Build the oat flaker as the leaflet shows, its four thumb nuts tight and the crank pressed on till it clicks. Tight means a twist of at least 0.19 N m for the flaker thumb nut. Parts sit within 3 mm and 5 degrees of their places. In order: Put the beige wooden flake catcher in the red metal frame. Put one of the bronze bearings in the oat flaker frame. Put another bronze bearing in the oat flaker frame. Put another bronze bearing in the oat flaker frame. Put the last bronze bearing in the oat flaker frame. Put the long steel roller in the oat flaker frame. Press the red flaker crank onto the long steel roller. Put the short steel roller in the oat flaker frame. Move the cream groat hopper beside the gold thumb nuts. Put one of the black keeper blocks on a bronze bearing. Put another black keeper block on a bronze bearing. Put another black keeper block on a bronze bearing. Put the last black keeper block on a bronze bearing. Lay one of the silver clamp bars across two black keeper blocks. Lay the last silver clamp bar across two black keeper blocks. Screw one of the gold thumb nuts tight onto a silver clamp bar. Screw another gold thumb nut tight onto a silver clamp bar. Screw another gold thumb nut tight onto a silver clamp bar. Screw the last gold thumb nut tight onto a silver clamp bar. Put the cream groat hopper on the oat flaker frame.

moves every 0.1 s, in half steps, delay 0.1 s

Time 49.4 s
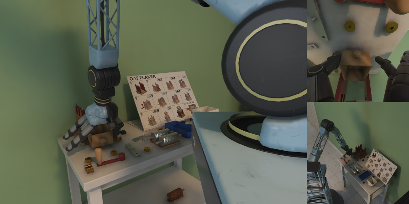C512 R445572439480591537412501452099t500440676i530625657m500563678r470625657e482404372

Rt500502500
Rt500501500
Rm500498500
Rt500500499m500495500
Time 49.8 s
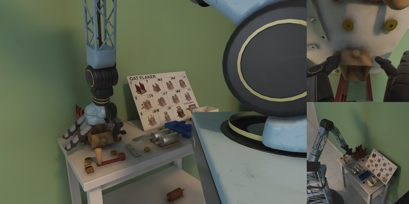C512 R445572439481591537412501452100t500439676i530625657m500562678r470625657e482404372

Rt500499500m500495500
Rm500495500
Rm500495500
Rm500495500
Rm500495500
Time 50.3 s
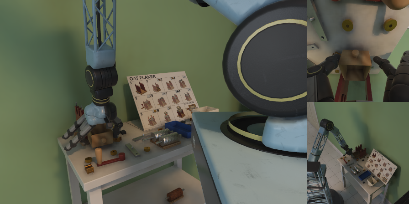C512 R445572439481591537412501452095t500437676i530625657m500556678r470625657e481404371

Rm500495500
Rm500495500
Rm500495500
Rm500495500
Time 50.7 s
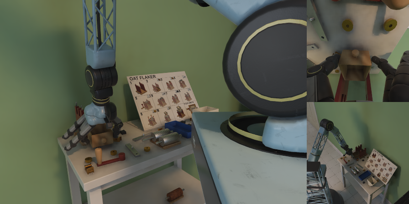C512 R445572439481591537412501452090t500437676i530625657m500550678r470625657e481404371

Rm500495500
Rm500495500
Rm500495500
Rt500504500m500498500
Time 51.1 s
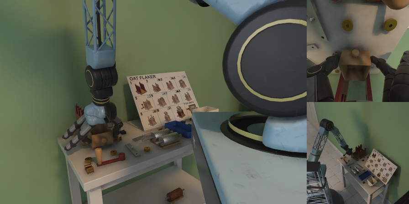C512 R445572439481591537412501452083t500439676i530624657m500545678r470624657e481404371

R500500500t500514500i500498502m500485498r500498502
Rt500523499i500494505m500472494r500494505
Rt500528498i500491508m500463490r500491508
Ri500492507r500492507
Rt500527497i500492506m500462489r500492506
Ri500492506r500492506
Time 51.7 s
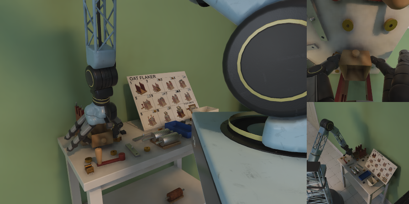C512 R445572439480591537412500452080t500440676i530616664m500544678r470616664e482404372

Ri500494504r500494504
hold
hold
Ri500502499r500497502
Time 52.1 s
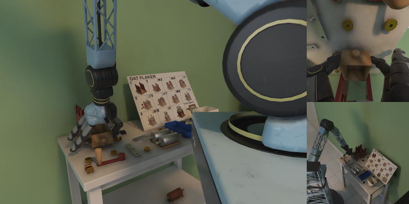C512 R445572439480591537412500452080t500441676i530605672m500544678r470608670e482404372

R501498502499496498500r500495503
R506494506496490498500
R507492508496488498500
R507494508496490498500
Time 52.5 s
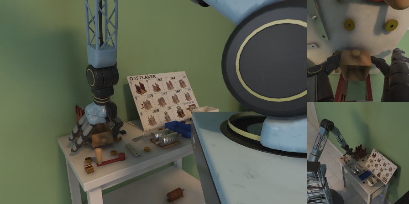C512 R446572440480592534414501448080t500441676i530606671m500545678r470604673e486403375

R501496509497492499500r500498501
R497496511
R497496511497496499500
R496498509
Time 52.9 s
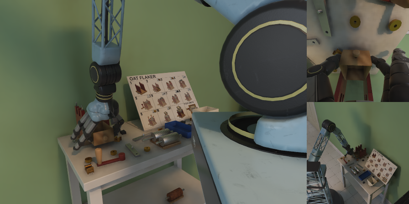C512 R445571442479593531417500444080t500441676i530607671m500545678r470602674e490403379

R495498510r500498501
R494500509
R494500509
R495498510
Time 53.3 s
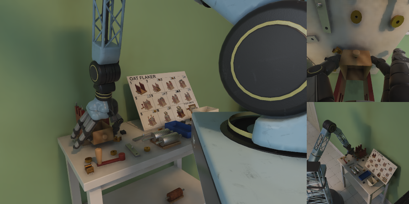C512 R444571444479593530418500443080t500441676i530607671m500545678r470600674e490403380

R495498510
R494498509
R494500509
R494498509
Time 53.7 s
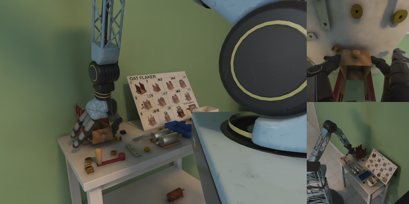C512 R443571446479593530418500443080t500441676i530607671m500545678r470600674e489404381

R494498509
R494500509
R494500509
R495500510
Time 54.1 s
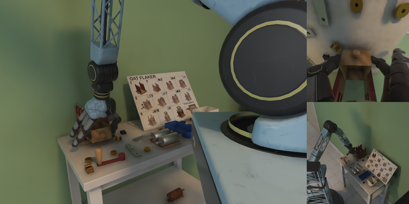C512 R441571448479593530418500443080t500441676i530607671m500545678r470600674e489405382

R495498510
R494500509
R494500509
R494500509
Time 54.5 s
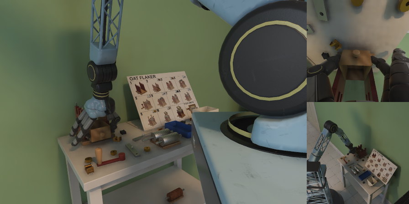C512 R440571450479593530418500443080t500441676i530607671m500545678r470600674e489406383

R494498509
R494498509
R494500509
R494502509
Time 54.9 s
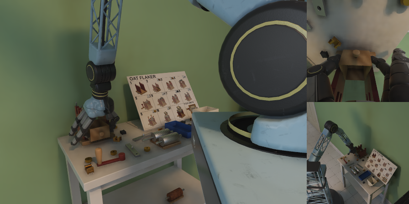C512 R439571452479593530418500443080t500441676i530607671m500545678r470600674e488407384

R494502509
R496502505
hold
R500500500
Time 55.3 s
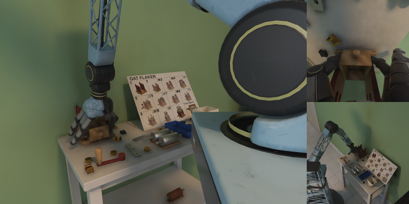C512 R438571454479593530418500443080t500441676i530607671m500545678r470600674e488408384

R500500500501500502500
hold
hold
R500502500t500524498i500501499m500466491r500499500
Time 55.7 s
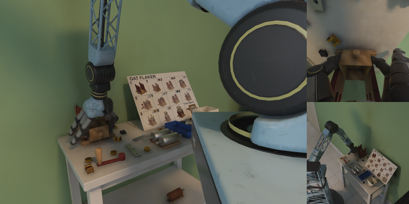C512 R438571454479593531418500443080t500441676i530607671m500545678r470600674e488408384

Rt500511500m500484498
Rt500499500i500501500m500500501r500501500
Ri500502499m500500501r500501500
Rt500499500m500500499
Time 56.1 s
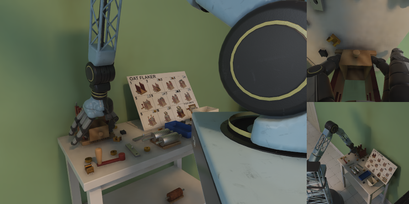C512 R438571454479593531418500443084t500439676i530606672m500547679r470601674e488408385

Rt500499500m500500499
Rt500498500m500501499
Rt500495500i500503498m500506500r500504497
Rt500491500i500509493m500514500r500513492
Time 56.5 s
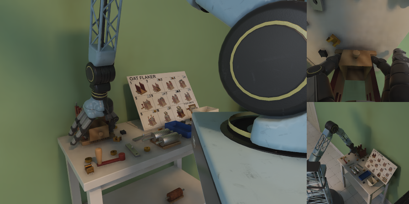C512 R438572454479593531418500443088t500437676i530607671m500549678r470601674e488408385

Rt500490500i500512491m500516500r500518488
Rt500493500i500512491r500515490
Rt500497500i500510492r500510492
Rt500501500i500506494r500508493
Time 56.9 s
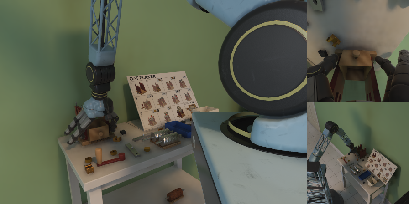C512 R438572454479593531418500443111t500429676i530621661m500564678r470619662e488408385

hold
Rt500502500i500503497
Rt500502500
Rt500502500r500505496
Rt500502500
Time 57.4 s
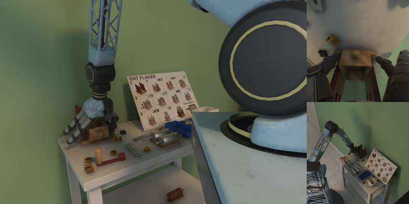C512 R438571454479593531418500443109t500432676i530621660m500564678r470621660e488408385

Ri500505496
hold
R505498492
R513498483i500501499
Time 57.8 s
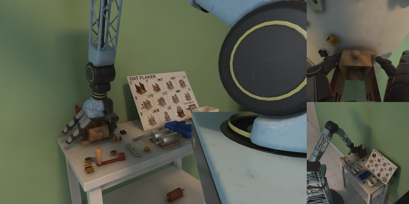C512 R438571454479593531418500443108t500433676i530624657m500564678r470625657e488407384

R524500467
R534500452
R520498444
R494498443
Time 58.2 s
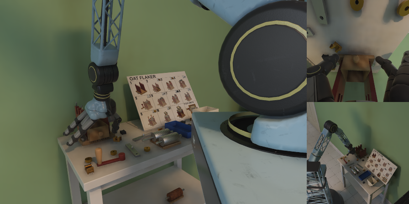C512 R443571445478593531418500443108t500433676i530625657m500564678r470625657e489404380

R470498450
R456498461
R460498473
R470498481
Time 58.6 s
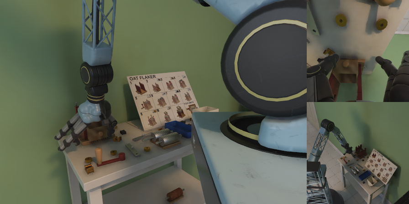C512 R436571435478593531418500443108t500433676i530625657m500564678r470625657e482403372

R482498494
R489500504
R486500515
R484500524
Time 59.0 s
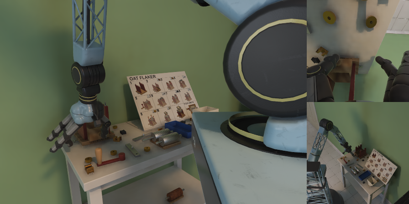C512 R433571435479593531418500443108t500433676i530625657m500564678r470625657e480404371

R482500527
R483500526
R488500519
R495500508
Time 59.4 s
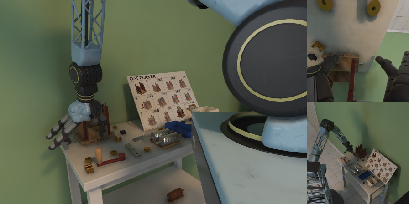C512 R429571440479593531418500443108t500433676i530625657m500564678r470625657e479406373

hold
hold
hold
R499498503
R496498505
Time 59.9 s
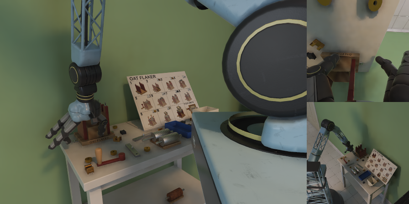C512 R428571441479593531418500443108t500433676i530625657m500564678r470625657e479406374

R495500508
R495502508
R494500506
R494500506
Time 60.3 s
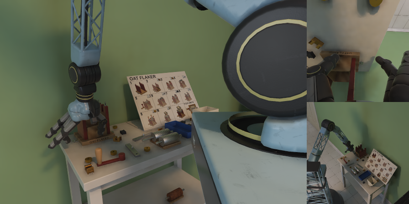C512 R427571442479593531417500444108t500433676i530625657m500564678r470625657e479407374

R495500508
R500500500
hold
hold
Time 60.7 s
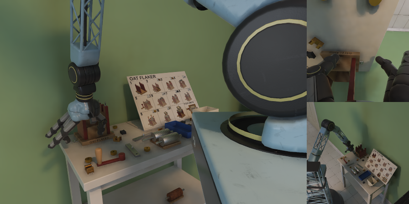C512 R427571442479593531417500444108t500433676i530625657m500564678r470625657e479407374

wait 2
Rt500501501
R502496496
R509488488
R520480483499496498500
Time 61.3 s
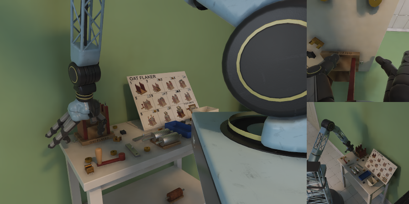C512 R428570441479593531418500443107t500434676i530625657m500564678r470625657e480406373

R536478490495490496500
R546482503491484494500t500502499m500497500
R546492519489480490500t500505499m500493500
R540498527487478489500t500509499m500490500e553502557
